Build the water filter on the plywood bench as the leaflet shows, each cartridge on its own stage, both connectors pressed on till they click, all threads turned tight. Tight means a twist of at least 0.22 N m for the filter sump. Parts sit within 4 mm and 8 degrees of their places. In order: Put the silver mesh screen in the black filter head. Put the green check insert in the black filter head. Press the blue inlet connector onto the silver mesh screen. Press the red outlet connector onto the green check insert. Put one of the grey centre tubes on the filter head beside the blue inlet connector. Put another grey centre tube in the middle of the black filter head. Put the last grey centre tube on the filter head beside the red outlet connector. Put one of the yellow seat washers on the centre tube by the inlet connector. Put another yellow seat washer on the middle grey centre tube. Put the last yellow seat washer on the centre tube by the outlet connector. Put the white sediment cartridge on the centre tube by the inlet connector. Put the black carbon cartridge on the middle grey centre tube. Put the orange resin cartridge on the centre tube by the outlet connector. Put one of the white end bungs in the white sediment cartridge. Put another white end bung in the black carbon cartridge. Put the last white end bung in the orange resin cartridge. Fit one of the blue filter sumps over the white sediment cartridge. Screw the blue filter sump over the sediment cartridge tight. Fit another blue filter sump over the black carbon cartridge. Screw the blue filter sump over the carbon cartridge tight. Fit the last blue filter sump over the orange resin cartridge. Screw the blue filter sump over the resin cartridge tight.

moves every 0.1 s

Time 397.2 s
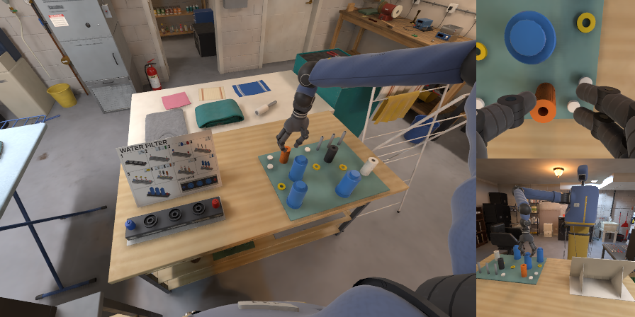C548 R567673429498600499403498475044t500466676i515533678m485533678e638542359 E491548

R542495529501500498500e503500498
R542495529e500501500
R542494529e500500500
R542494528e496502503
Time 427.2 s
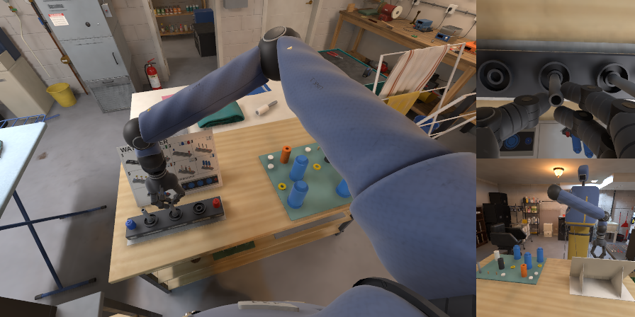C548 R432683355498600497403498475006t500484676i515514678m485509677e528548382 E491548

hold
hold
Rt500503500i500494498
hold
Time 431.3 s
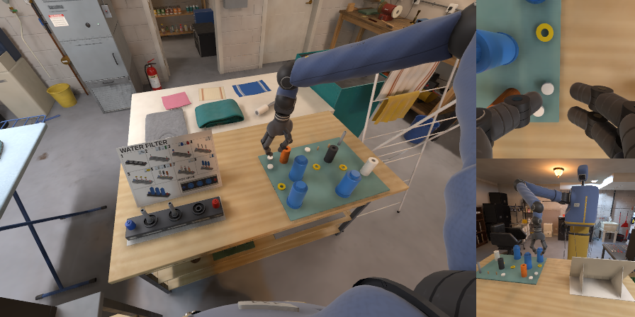C548 R547668418498600498403498475030t500473677i515525678m485525678e627529365 E491548

R552498527e527516486
R552498526
R553499527
R553498527
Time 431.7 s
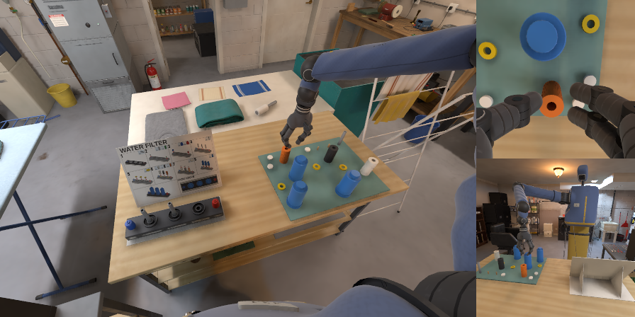C548 R568668429498600498403498475030t500473677i515525678m485525678e637534359 E491548

R551498526501500499500e508503495
R551498527e509510495
R550498527e507517497
R552499526e502513500
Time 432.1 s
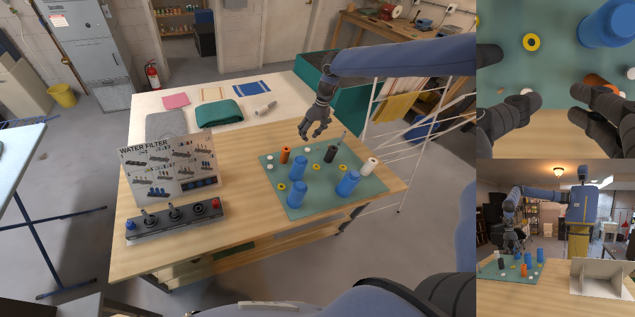C548 R594669444498600498403498475030t500473677i515525678m485525678e642538356 E491548

R552498527e497507503
R551498527e493506506
R551498527501500498500e489509509
R552497527e487516511
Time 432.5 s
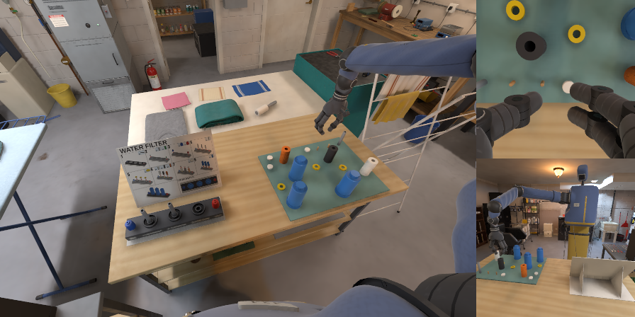C548 R618669456498600498403498475030t500473677i515525678m485525678e640540357 E491548

R551497527e482521515
R550499526501501499500e476521520
R548501525
R544506523
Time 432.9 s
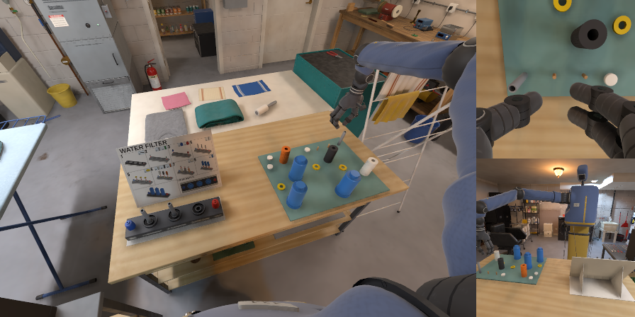C548 R641669469498600499403498475030t500473677i515525678m485525678e631547364 E491548

R538512520e447536529
R528517516502500498500e450543524
R518518511e456552517
R507518504e468547509
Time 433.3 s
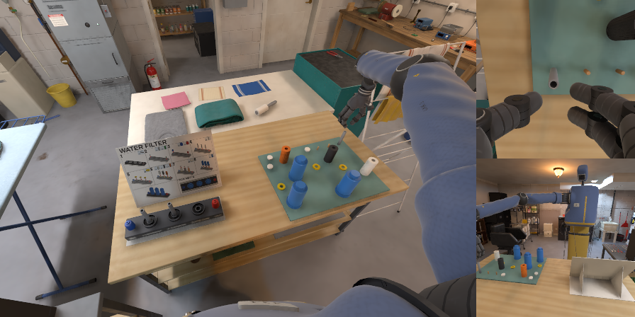C548 R654675476498600499403498475030t500473677i515525678m485525678e613562372 E491548

R500513499e481533504
R498506496
hold
hold
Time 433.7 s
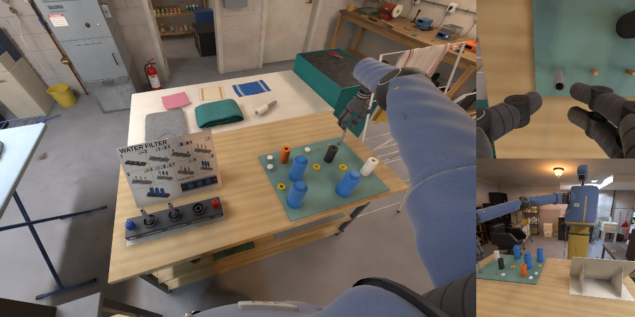C548 R656681477499600500403499475030t500473677i515525678m485525678e609568373 E491548

R497499495
R497506495
R497513494
R497517493
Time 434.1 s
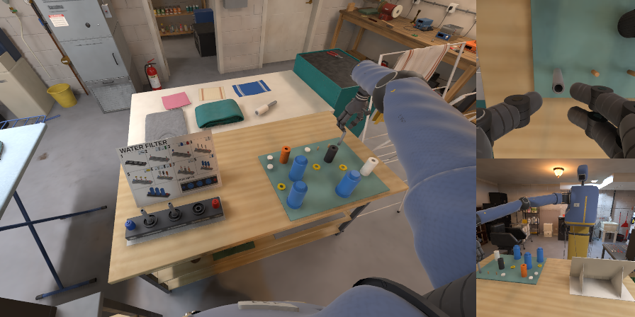C548 R656684477500600500403500475030t500473677i515525678m485525678e608571374 E491548

R497518493
R497513494
R497507495
R497501495
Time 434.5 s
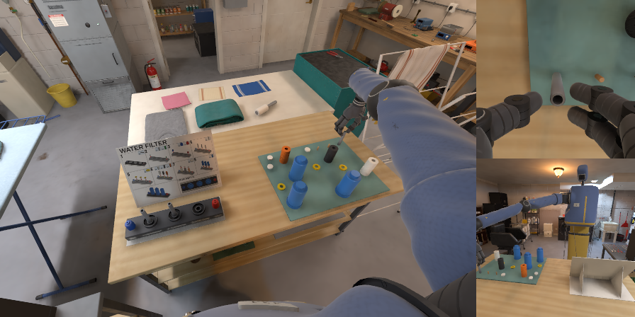C548 R655691477500600500403500475030t500473677i515525678m485525678e607577373 E491548

hold
hold
Rt500505500i500495500m500495500
Rt500506500i500494500
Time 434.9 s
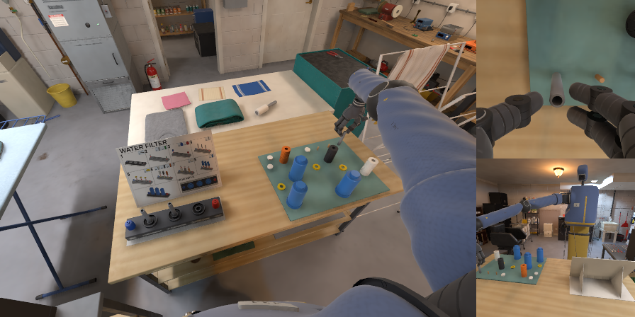C548 R655692477500600500403500475026t500476677i515523678m485523678e607577373 E491548

Ri500494500m500495500
Rt500506500i500494500m500495500
Rt500506500i500494500m500495500
Rt500506500i500494500m500495500
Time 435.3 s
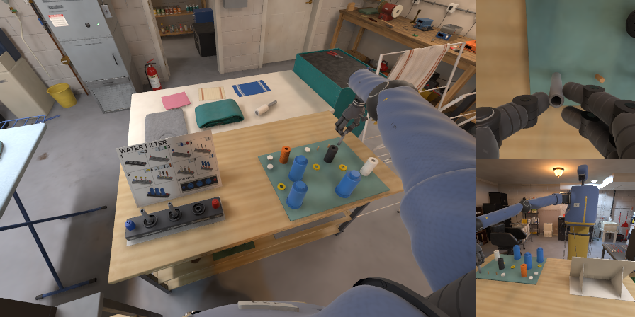C548 R655692477500600500403500475012t500483677i515516679m485517678e607577373 E491548

Rt500506500i500494500m500494500
Rt500501500i500499500m500494500
Rt500500499i500499499m500494500
Rm500494500
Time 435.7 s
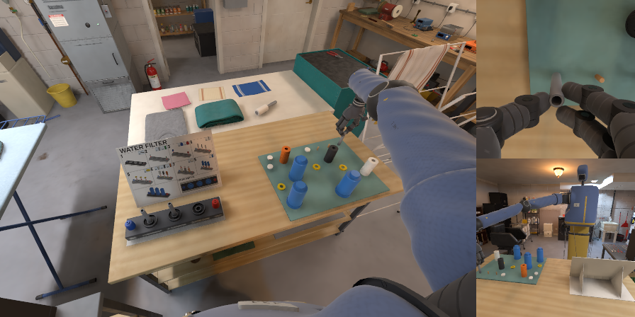C548 R655692477500600500403500475008t500483677i515516679m485511678e607577373 E491548

Rt500503499i500496499m500499500
Rt500507498i500494498m500498498
hold
hold
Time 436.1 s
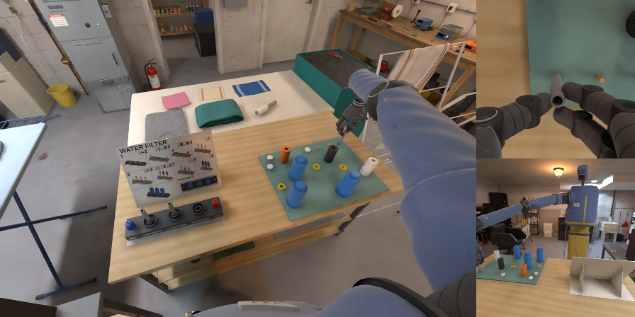C548 R655692477500600500403500475004t500485677i515516679m485508677e607577373 E491548

R498491495t500504499
R498484495
R498480495
R499479494
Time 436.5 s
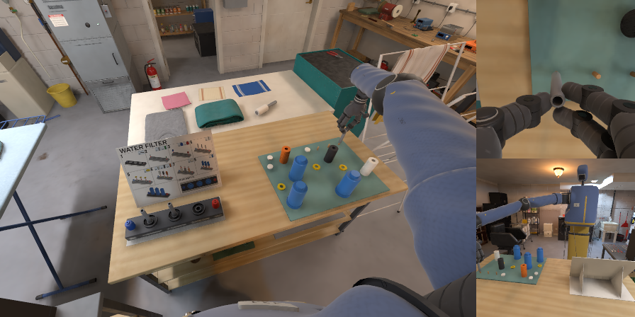C548 R655686477500600500403500475004t500485677i515516679m485508677e609572373 E491548

R497475492
R493471490
R484473485
R476475480
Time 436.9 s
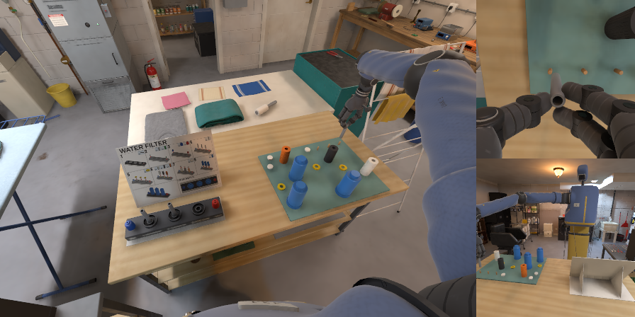C548 R652676475500600501403501475004t500485677i515516679m485508677e621557369 E491548

R469480476
R463487475
R457492474
R453495473
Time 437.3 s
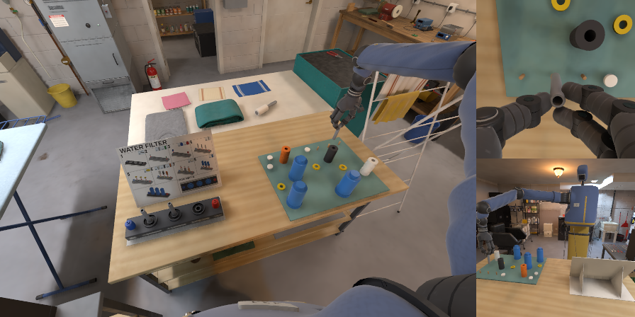C548 R636670466501600501403501475004t500485677i515516679m485508677e637545360 E491548

R452496473
R451497472
R452498471
R451498471
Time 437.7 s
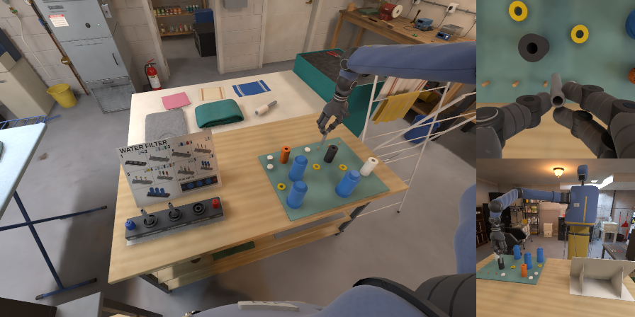C548 R612669452501600501403501475004t500485677i515516679m485508677e644543354 E491548

R452497472e500500500
R452497472e496498503
R450497472e496498503
R451497471
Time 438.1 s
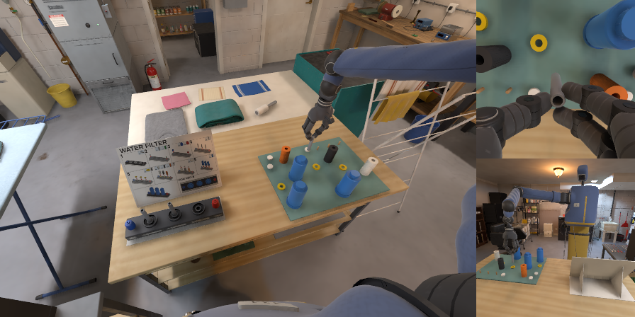C548 R591668440500600501403501475004t500485677i515516679m485508677e645540354 E491548

R452497471
R453497472
R452498472e489502509
R451497472e487500510
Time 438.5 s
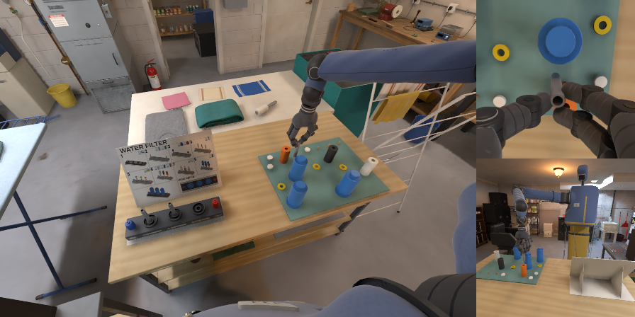C548 R571667428500600501403500475004t500485677i515516679m485508677e643541356 E491548

R450496472e484502512
R451496472e484502512
R451496472e482502513
R451497472e479501514
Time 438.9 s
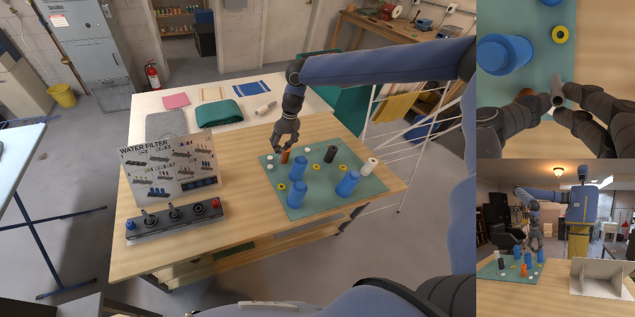C548 R550666416500600500403500476004t500485677i515516679m485508677e636541361 E491548

R452497472
R452496472
R452496472
R452496472e470502516
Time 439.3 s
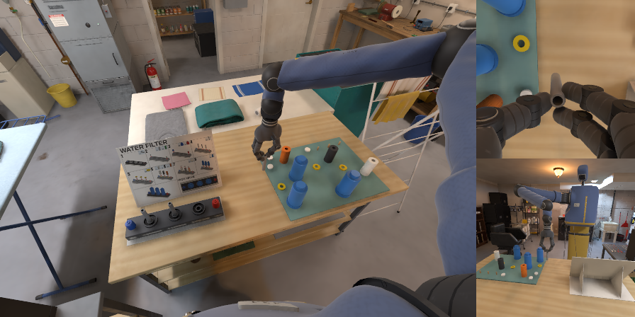C548 R529665404500600500403500476004t500485677i515516679m485508677e625541368 E491548

R452497472e468500516
R451496472
R451497472e466502515
R451497472e461494515
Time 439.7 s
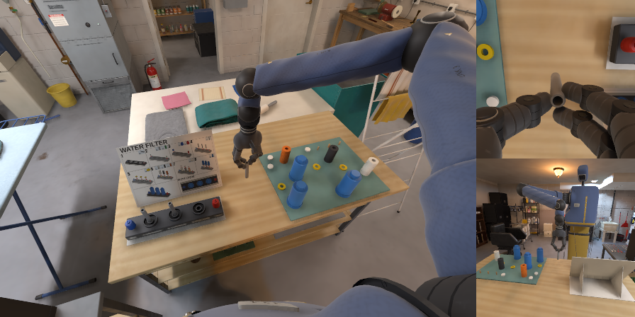C548 R508664392500600500403500476004t500485677i515516679m485508677e609540375 E491548

R451496472e460493514
R451495472
R453497472
R451496472e453494510
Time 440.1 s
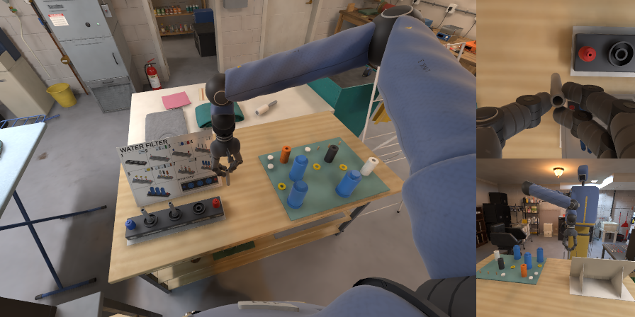C548 R487662380500600500403500476004t500485677i515516679m485508677e590538381 E491548

R451497471e447482508
R451497471e448488506
R453501472
R456509474
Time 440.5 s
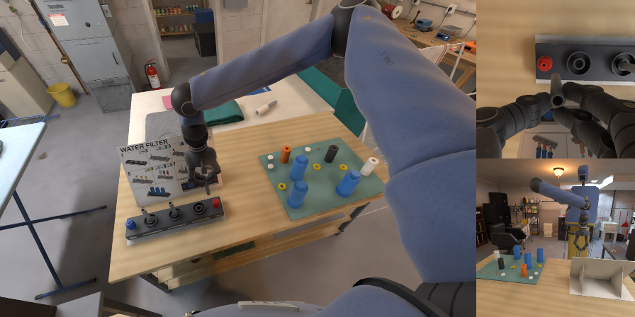C548 R467663368500600500403500475004t500485677i515516679m485508677e566534384 E491548

R465516480
R476521486
R487521491
R495514496e496509501
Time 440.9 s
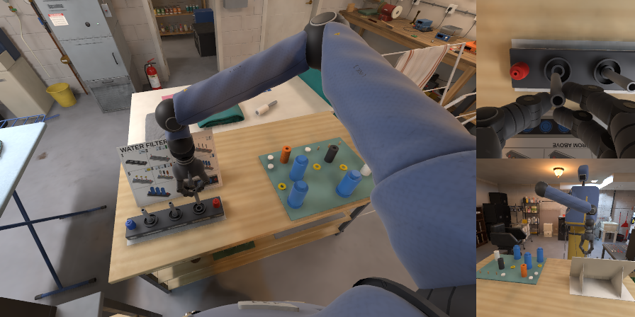C548 R458672363500600500403500476004t500485677i515516679m485508677e554542385 E491548

R499507498e498504500
R499502498
hold
hold
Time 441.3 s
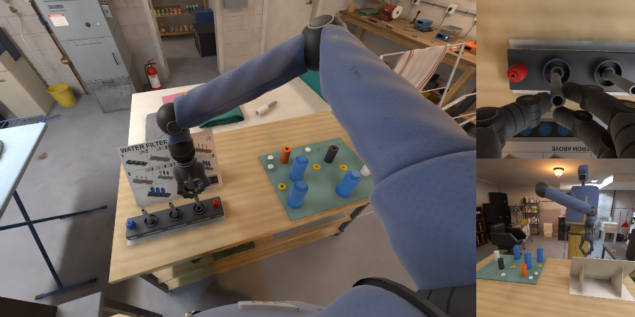C548 R458674362500600500403500475004t500485677i515516679m485508677e553544385 E491548

hold
R499505499500499501500
R499511499499499502500
R499512499
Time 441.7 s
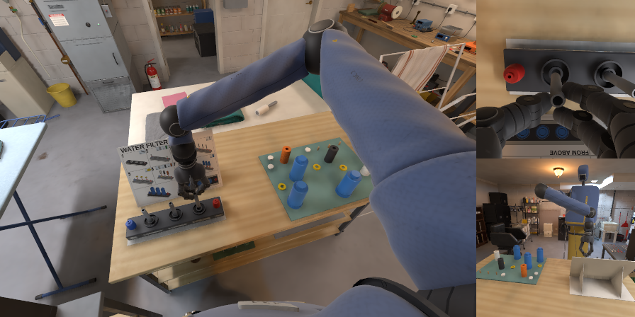C548 R458677363498600499403498475004t500485677i515516679m485508677e554546385 E491548

R499510499
R499508498
R499506498
R499505499
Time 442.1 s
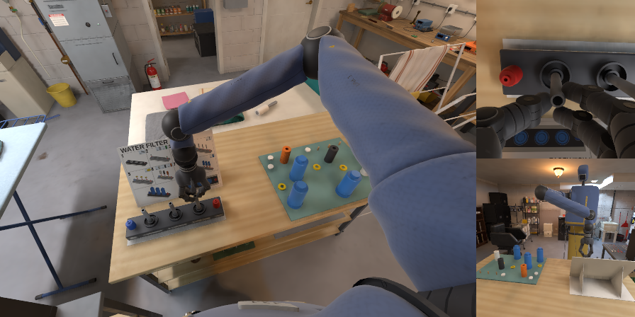C548 R457681362498600499403498475004t500485677i515516679m485508677e554549385 E491548

R499505499
R499505499
R499505498
hold
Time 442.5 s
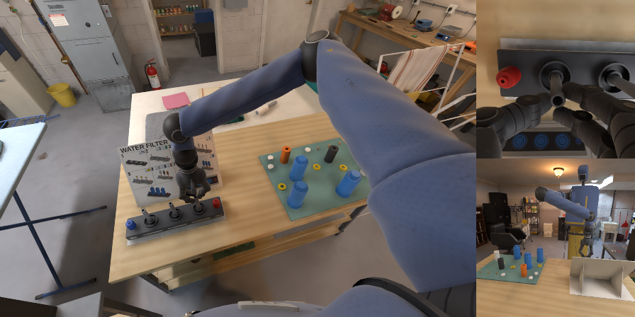C548 R457684362498600499403498475004t500485677i515516679m485508677e554551385 E491548

hold
R500499499
hold
Rt500503499i500495499
Rt500501499i500498499
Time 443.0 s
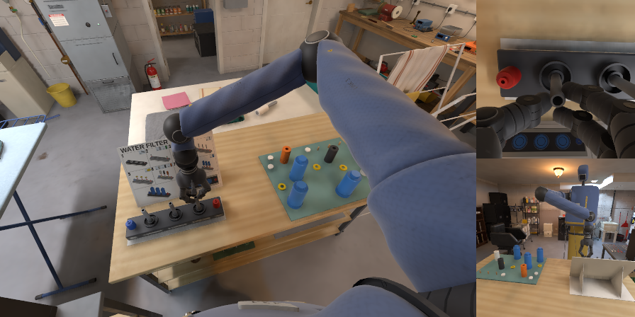C548 R457684362498600499403498475004t500485677i515516679m485508677e554552385 E491548

Rt500499500i500501500m500501500
Rt500498500i500502500m500503500
Rt500497500i500503500m500504500
Rt500496500i500504500m500505500
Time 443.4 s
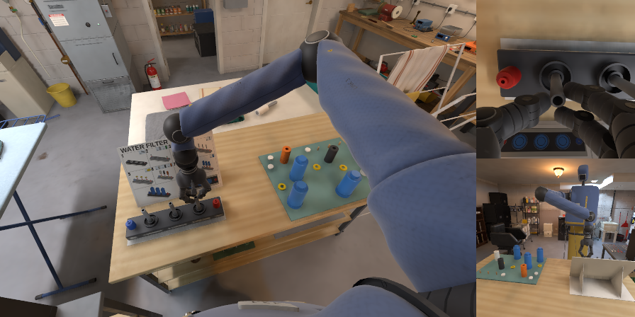C548 R457684362498600499403498475009t500483677i515518679m485510676e554552385 E491548

Rt500491500i500507499m500512501
Rt500493500i500505499m500511501
Ri500503499m500509501
hold
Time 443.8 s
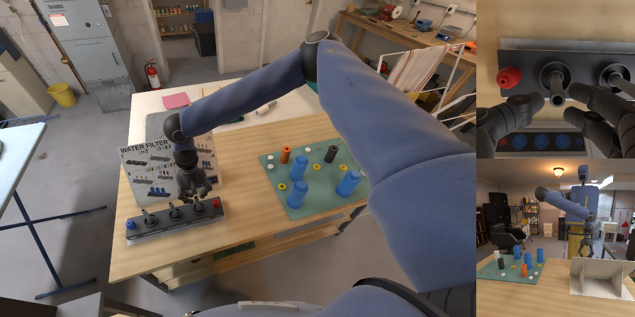C548 R457684362498600499403498475024t500476677i515524678m485520677e554552385 E491548

hold
hold
R499494499
R499489499
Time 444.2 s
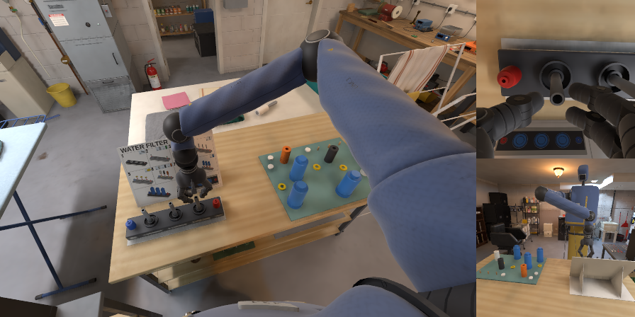C548 R457682363498600499403498475026t500475677i515524678m485523678e554551385 E491548

R499485498
R499484498e499488499
R499484499501501499500e496487499
R498486499501500498500
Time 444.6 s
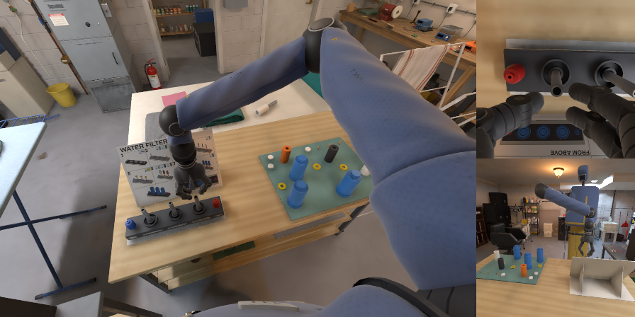C548 R457675362499600500403499475026t500475677i515524678m485523678e554545385 E491548

hold
R499498499
hold
hold
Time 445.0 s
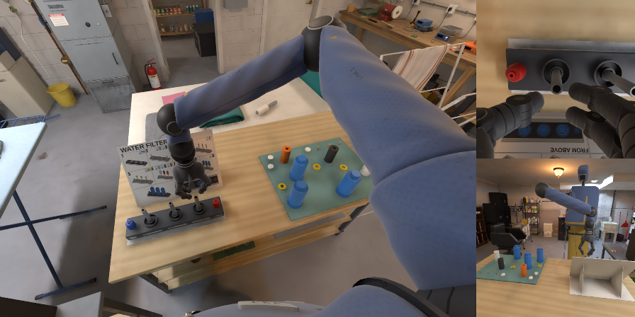C548 R457675363500600500403500475026t500475677i515524678m485523678e553544385 E491548

Rm500501501
Rt500490503i500509503m500510503
Rt500469506i500531506m500531506
Rt500450504i500546504m500547504
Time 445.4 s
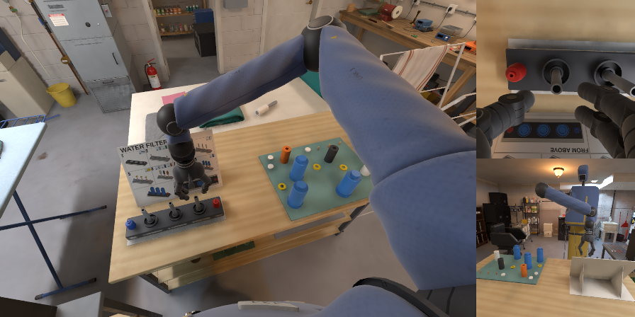C548 R457675362500600500403500475065t500455682i515543683m485542683e553544385 E491548

Rt500448498i500555497m500555497
Rt500463494i500539494m500539494
Rt500481494
Rt500492496
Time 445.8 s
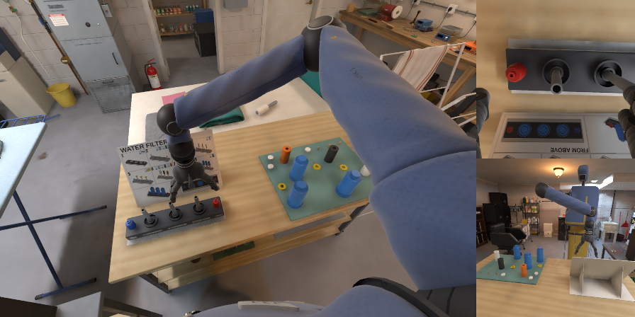C548 R457675363500600500403500475153t500410678i515589679m485589679e553544385 E491548

hold
R500499499t500503499i500497499m500497499
R502499500500501500500t500512500i500489500m500489500
R506499501t500513501i500489500m500489500
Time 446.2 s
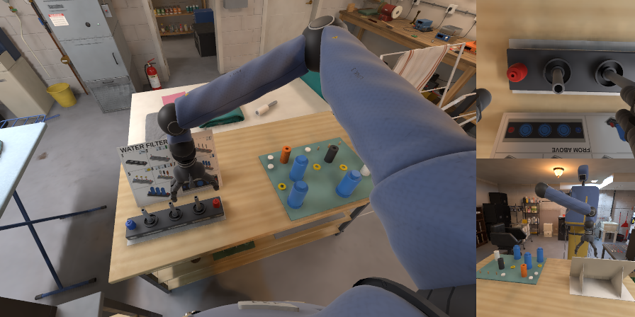C548 R458675363500600500403500475149t500414677i515585679m485585678e553544385 E491548

R512499502501502500500t500511500i500489500m500489500
R517500504501502500500t500507500i500490500m500489500
R524500507500503500500t500505499i500490499m500489499
R529500509500504500500t500505500i500490500m500489500
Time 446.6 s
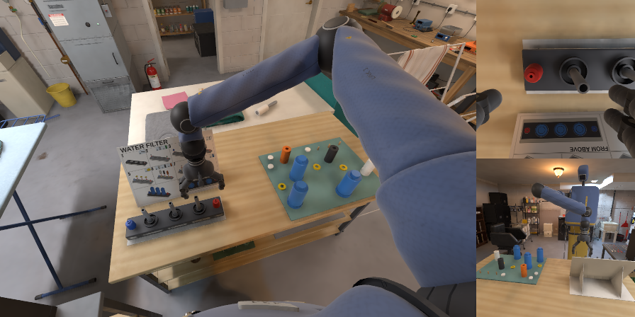C548 R468675366499600500402500479120t500427677i515569678m485568678e562544385 E491548

R532500510500504500500t500506500i500489500m500489500e534497498
R535501510500504499500t500507500i500488500m500488500
R536501511500505499500t500508500i500489500m500488500
R535501510500505500500t500509500i500489500m500488500
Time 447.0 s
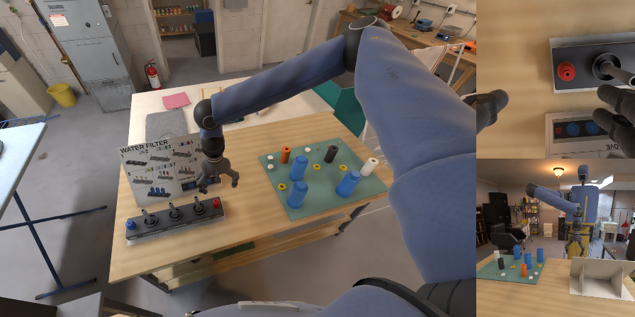C548 R483676371500600500401500486098t500435677i515556678m485554678e577544384 E491548

R535500511500504500500t500509500i500488498m500488496
R535500511500504499500t500509500i500488494m500488491e536497493
R535500511500505499500t500509500i500488488m500487484e533495492
R535500510500505500500t500509500i500489484m500495492
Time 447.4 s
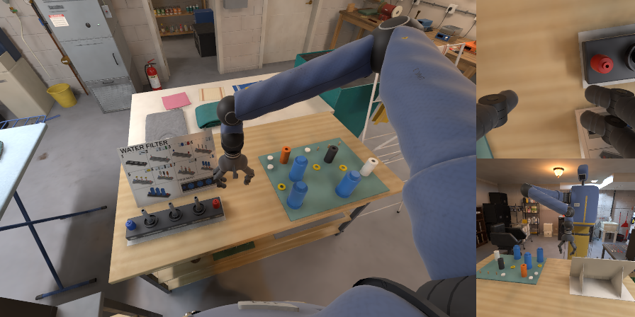C548 R499677376500600500400500493070t500446677i515539669m485537666e593543381 E491548

R535500510500504500500t500511494i500496492m500496492
R535500511500504499500t500512489i500497494m500498496
R536501511500505499500t500512485m500498496
R535501511500505500500t500509492m500499499e535500486
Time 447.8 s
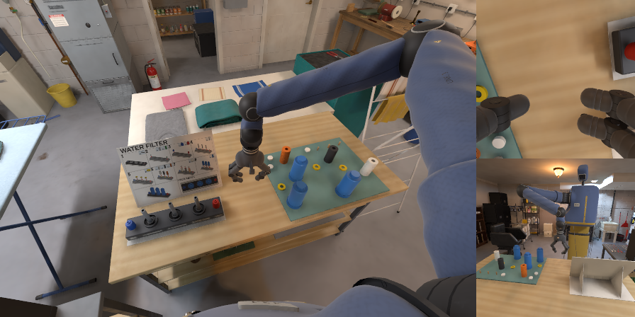C548 R513678381500600500400500499052t500460666i515535661m485535661e609544375 E491548

R535501510500504500500t500502502i500498498m500498498e531499486
R536501510500504499500t500499501i500500499m500500499e530500486
R535501511501505499500t500500495m500501500e531501485
R535504511501505500500t500501497i500499500m500499500e530503484
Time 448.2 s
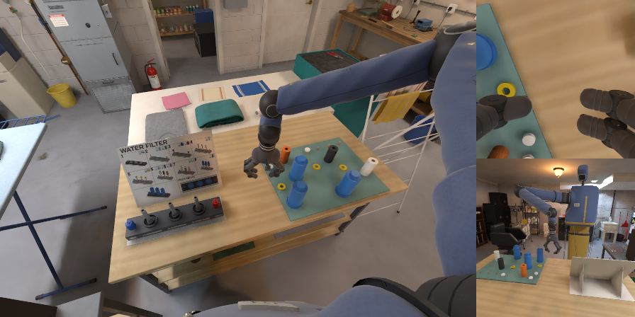C548 R529679387500600500400500506049t500463663i515534660m485534660e623543369 E491548

R534506510500504500500t500500498i500501501m500501501
R534508510500504500500t500500497
R533512510500505499500t500500497i500501500m500501500
R532516510500504499500e519510488
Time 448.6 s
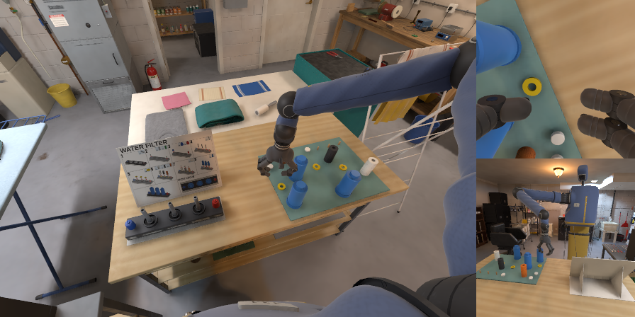C548 R544683392500600500401500513049t500464659i515534660m485535660e634545363 E491548

R528520509501503500500e517510489
R524524506501503500500e512512492
R518525505501503500500t500501500
R512524503
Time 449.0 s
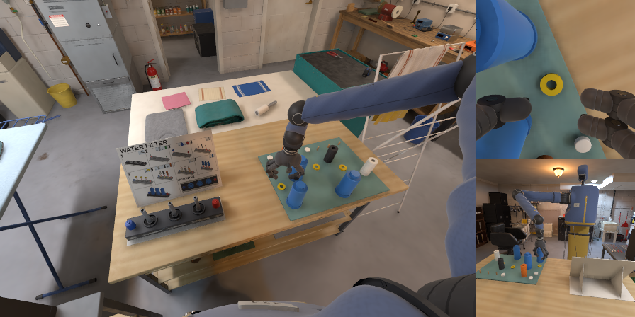C548 R554694396499600500402500517049t500464659i515534660m485535660e639550359 E491548

R506520501
R502515499
R500509499
R500504499
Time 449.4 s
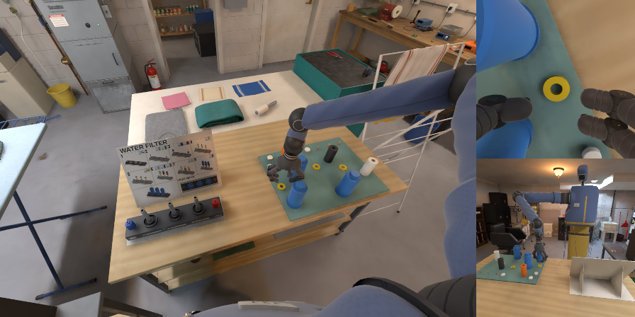C548 R557702396500600500402500518048t500464659i515534660m485535660e639555359 E491548

R499502499500501500500
R499502499
R499501499
hold
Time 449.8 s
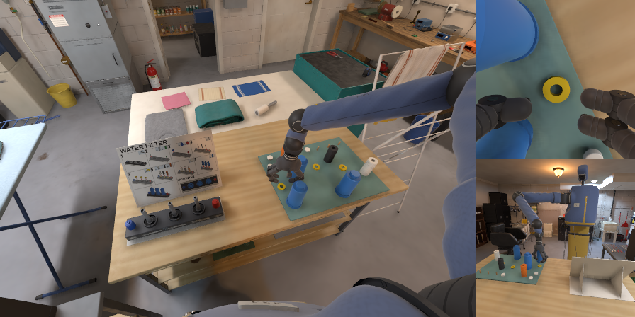C548 R557703396499600500402499519048t500464659i515534660m485535660e639556359 E491548

hold
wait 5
R499504498
R499510498
R499517498
